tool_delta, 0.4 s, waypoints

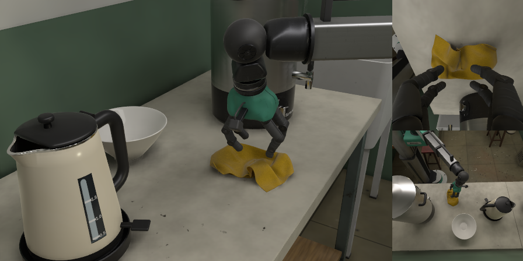R 114 407 761, 15 94 30, -89 0 45, 49, tips 19 -33 146, 18 33 146, -18 33 147, -18 -33 147. Camera 479, -1 44 90, 100 3 0

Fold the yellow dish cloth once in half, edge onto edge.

R506499497499499498501t500500500i500500500m500500500r500500500
